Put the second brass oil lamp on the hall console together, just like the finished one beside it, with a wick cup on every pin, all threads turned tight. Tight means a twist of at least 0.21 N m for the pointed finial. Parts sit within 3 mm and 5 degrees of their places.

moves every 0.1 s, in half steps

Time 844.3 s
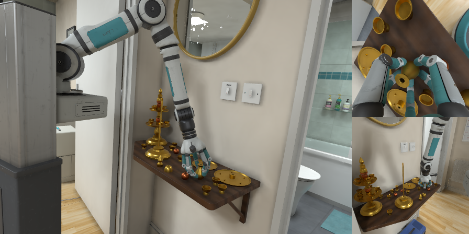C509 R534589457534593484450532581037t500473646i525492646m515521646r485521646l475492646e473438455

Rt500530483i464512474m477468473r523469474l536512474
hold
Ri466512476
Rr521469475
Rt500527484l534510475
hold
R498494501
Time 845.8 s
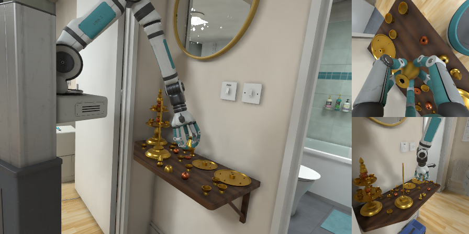C509 R523564469534593484451532581034t500474646i523492645m514520646r486521645l476492646e450418457

R450410555
R449410553
R449410553
R451410552
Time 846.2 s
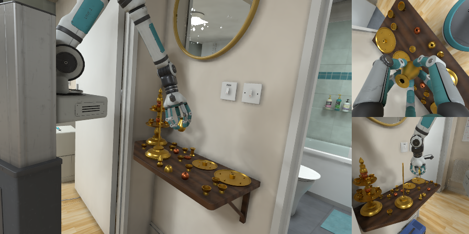C509 R510543483534593484451532581034t500474646i523492645m514520646r486521645l476492646e433409455

R452410554t500528483i468514476r519468475
R452410554
R453410556500502500500
R453412556
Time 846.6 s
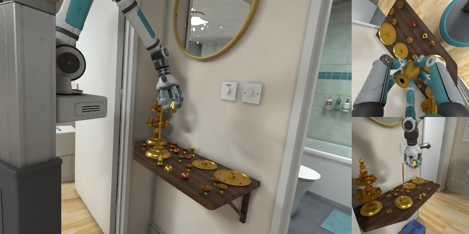C509 R500525494534593484451532581034t500474646i523492645m514521646r485520646l476492646e419405449

R450418561
R452426565501500502500
R456444563
R463466556
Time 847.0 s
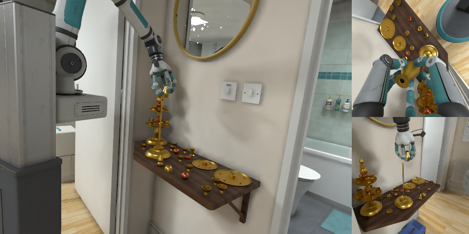C509 R490511506534593484452532581034t500474646i523492645m514521646r485520646l476492646e413404447

R476492539
R487508521i468513477m480468473
R496508506
hold
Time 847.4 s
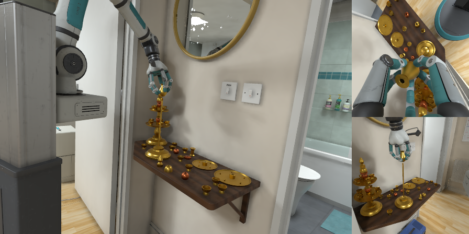C509 R486511514533593483452532582034t500474646i523492645m514521646r485520646l476492646e414404450

hold
hold
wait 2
R500496496
hold
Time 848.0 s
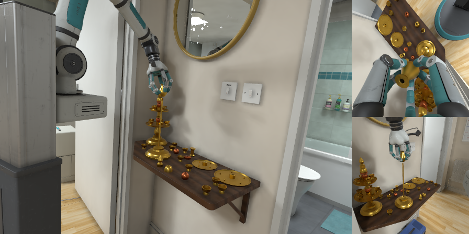C509 R486511513533593484452532582034t500474646i523492645m514521646r485520646l476492646e414404450

hold
hold
R501500497
R501504497
R501508497
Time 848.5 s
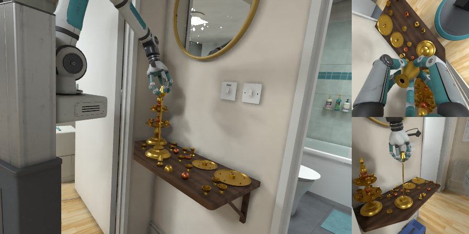C509 R486511513533593484452532582034t500474646i523492645m514521646r485520646l476492646e414404450

R501508497
R500508496
R500506496i469514477r519468475l534511475
R499504498
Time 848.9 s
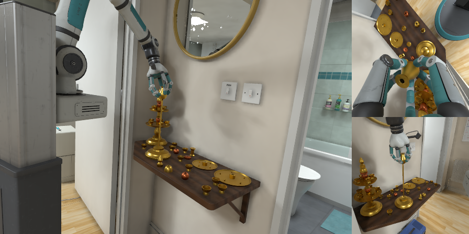C509 R486514513533593484452532582034t500474646i523492645m514521646r485520646l476492646e415405451

R499502498
hold
hold
R498516496
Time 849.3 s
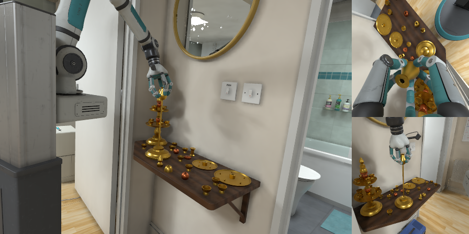C509 R486515513533593484452532582034t500474646i523492645m514521646r485520646l476492646e415405451

R499540498
R501558497
R501566497
R501570497
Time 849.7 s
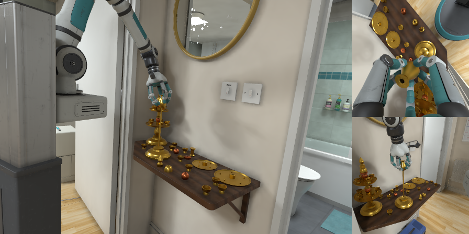C509 R486527513533593484452532582034t500474646i523492645m514521646r485520646l476492646e419406457

R501570497
R499570498
R501572497
R501570497
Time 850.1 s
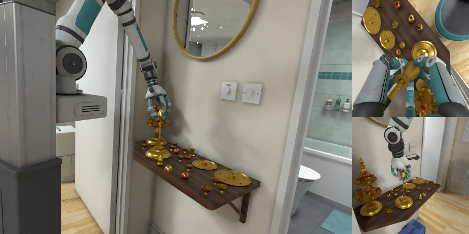C509 R486543513533593483452532581034t500474646i523492645m514521646r485520645l476492645e425411466

R501568497
R501570497
R501570497
R501570497
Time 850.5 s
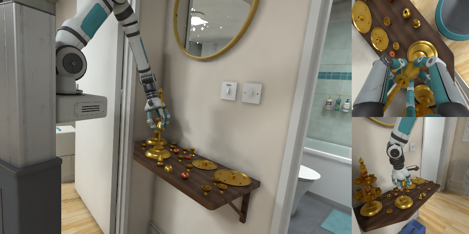C509 R486558513533593484452532582034t500474646i523492645m514521646r485520645l476492645e432417475

R501568497t500528482i469514478m480467473r518468475l533512476
R501562497
R501552497
R501534497
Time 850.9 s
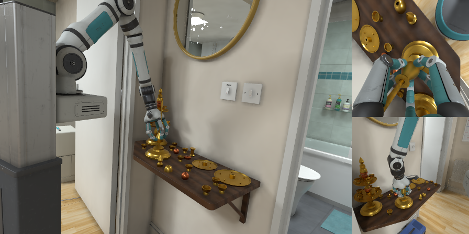C509 R486572513533593484452532582034t500474645i523492645m514521646r485520645l476493646e438424483

R501518497
R501506497
hold
hold
R499496498
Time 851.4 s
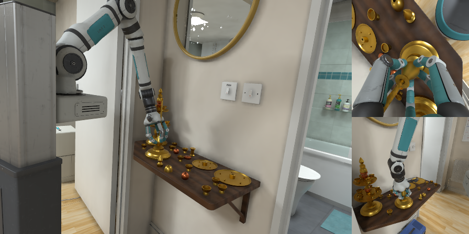C509 R486575513533593484452532582034t500474645i523492645m514521646r485520645l476493646e439426485

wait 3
R501498497t500525486i473512483m482471478r517472480l530510481
R501500497t500511495i488506494m492486492r507487493l514504493
Rt500499500i499500500m500500501r500499500l500500501
Ri501500500m500501500r499500500l499500500
hold
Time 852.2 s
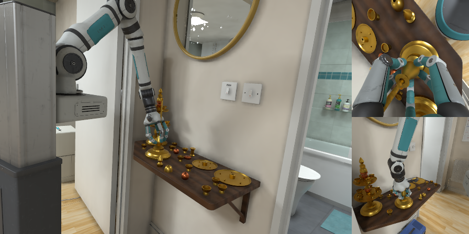C509 R486575513533593484452532582039t500472646i525491646m515522647r484522646l474492647e439426485

Rt500500499i500500499m500500499r500500499l500500499
Rt500499499i501500499m501501499r499501499l499500499
Rt500496499i504499499m503503499r497503499l496499499
Rt500496500i504499500r497503500
Rt500497500m502502500
